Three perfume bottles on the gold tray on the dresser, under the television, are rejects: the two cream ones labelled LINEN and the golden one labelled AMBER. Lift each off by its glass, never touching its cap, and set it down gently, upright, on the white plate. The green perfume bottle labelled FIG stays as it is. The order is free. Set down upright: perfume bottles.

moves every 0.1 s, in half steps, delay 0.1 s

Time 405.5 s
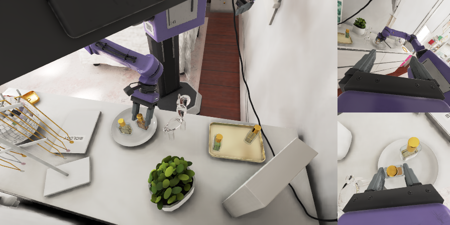C553 R462640344473582450412500548051e406579414 L561582455420507440442465573094e620594569

hold
hold
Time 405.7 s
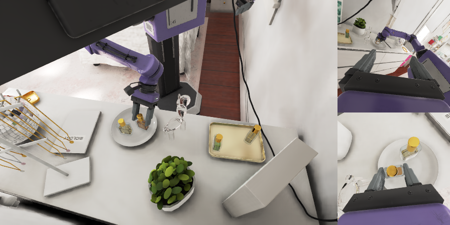C553 R462640344473582449412500547051e406579414 L561582455420507440442465573094e620594569

R498502499500500500500
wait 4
R500502500
hold
hold
R500502500500500500518
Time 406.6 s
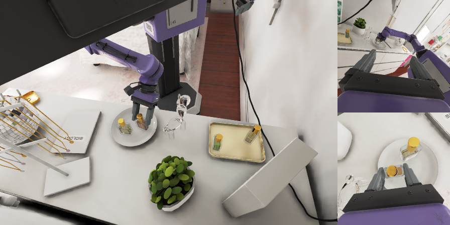C553 R462640344473582449412500548051e406579414 L561582455420507440442465573094e620594569

R500504500
R500506500
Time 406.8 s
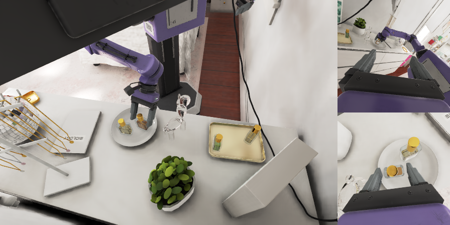C553 R462640344473582449412500547070e406579414 L561582455420507440442465573094e620594569

hold
hold
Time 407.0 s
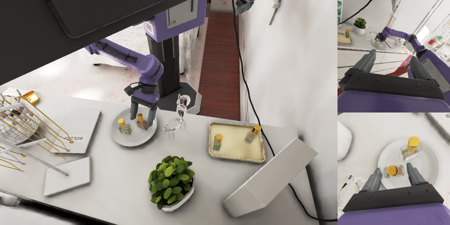C553 R462640344472582450412500547069e406579414 L561582455420507440442465573094e620594569

hold
R501498504
R506482515
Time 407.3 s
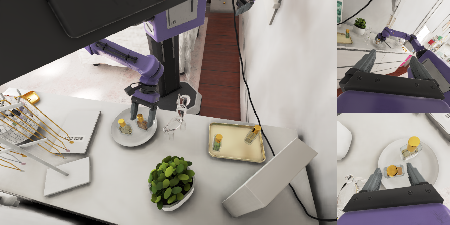C553 R462640344472582450412500547069e406579414 L561582455420507440442465573094e620594569

R514462528
R528444543498498499500
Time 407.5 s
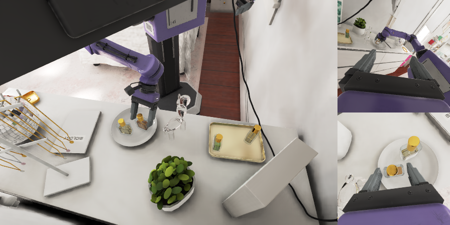C553 R462640345473582450412500547069e406579414 L561582455420507440442465573094e620594569

R545436555498492499500
R569440567496482501500
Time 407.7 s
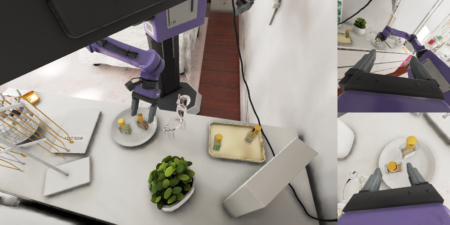C553 R464636347473582449412500547069e406578415 L561582455420507440442465573094e620594569

R592454574495470503500
R611470574492460504500
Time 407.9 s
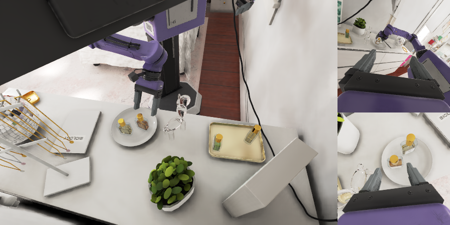C553 R468630352475581447410501544069e406577415 L561582455420507440442465573094e620594569

R623484567490454505500
R629492557489452503500
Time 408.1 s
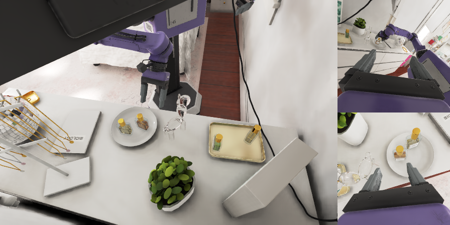C553 R477627358479580444406500535069e408574414 L561582455420507440442465573094e620594569

R631500545489452503500
R631502532487450500500
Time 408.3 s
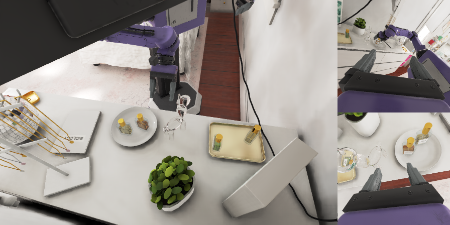C553 R486626363485578439403500523069e413571412 L561582455420507440442465573094e620594569

R631506517487450500500
R632508503488450498500
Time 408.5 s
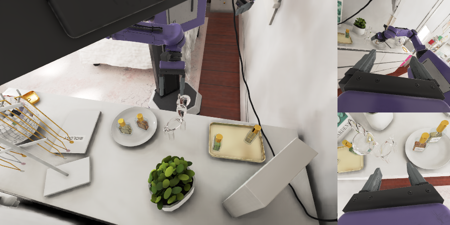C553 R497626366493576435401500511069e418569409 L561582455420507440442465573094e620594569

R630510490488450498500
R626510476487450496500
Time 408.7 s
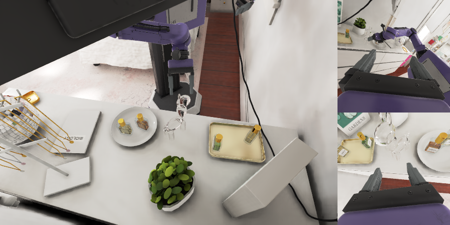C553 R507626367502573432400500497069e424567407 L561582455420507440442465573094e620594569

R623510464487450496500
R619512450485450493500
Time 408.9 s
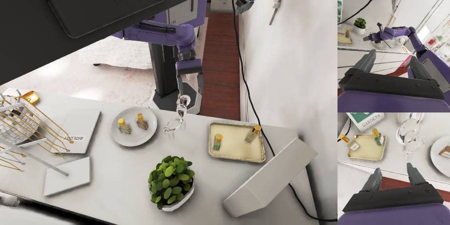C553 R517627365511571430401499484069e430567405 L561582455420507440442465573094e620594569

R616514441487450494500
R613516430485448493500
